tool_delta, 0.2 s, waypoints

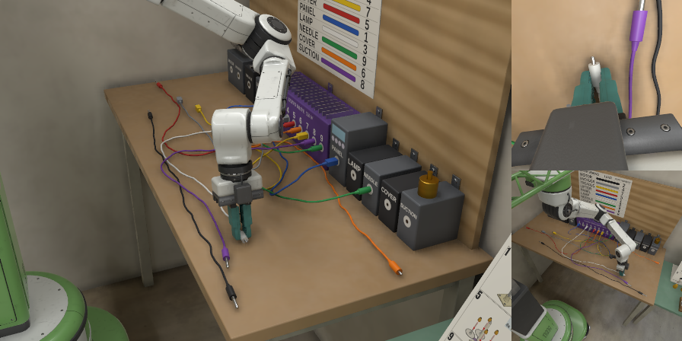R -41 699 1018, 6 98 -18, -94 0 -35, 12. Base. Camera 1553, -1 48 88, 100 2 0

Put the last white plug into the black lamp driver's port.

R504497478500500500488 B500500500
